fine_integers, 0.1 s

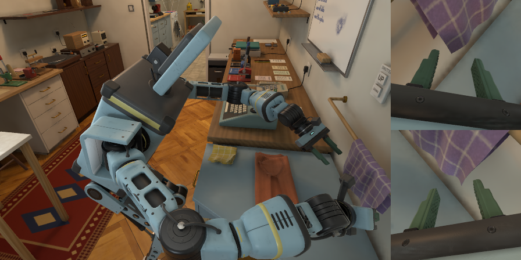R 772 -271 919, 71 50 -50, 71 -50 50, 50. L 769 -19 913, 71 -50 -50, -71 -50 -50, 49. Base. Camera 424 -732 1459, -18 82 -55, 98 19 -4
77161,-27057,91868,22149,15742,15661,5034,76942,-1911,91304,-22180,15739,-15657,4871,0,0,0

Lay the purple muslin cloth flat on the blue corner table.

78095,-26961,91575,22155,15736,15657,5034,77907,-1964,91151,-22181,15738,-15661,4871,4,7,2
